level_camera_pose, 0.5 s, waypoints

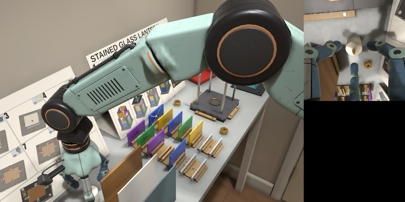R -178 553 409, 0 100 0, -32 0 95, 55, tips 0 -36 146, 31 18 146, -31 18 146. Base. Camera 1396, -2 58 81, 100 3 0
R456638352500600500468500595055t500500500i500500500m500500500 B500500500

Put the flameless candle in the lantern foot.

R456644352500600500468500595056t500500499
